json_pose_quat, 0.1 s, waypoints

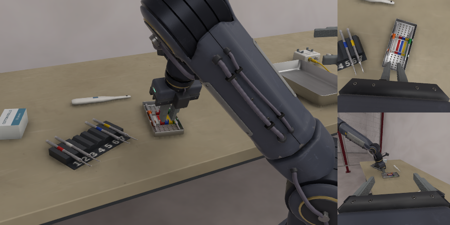R 382 -57 1091, 50 85 -13, 85 -46 25, 110. L 497 288 903, 39 3 -92, 6 -100 0, 16. Camera -274 605 1349, 82 -34 -46, -37 -93 3
{"right": {"position": [0.382, -0.057, 1.091], "rotation": [0.253, -0.600, -0.451, -0.610], "gripper": 0.110}, "left": {"position": [0.497, 0.288, 0.903], "rotation": [0.007, -0.979, -0.028, -0.201], "gripper": 0.016}}

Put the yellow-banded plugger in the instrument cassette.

{"left": {"position": [0.493, 0.312, 0.904], "rotation": [0.018, -0.975, -0.076, -0.208]}}
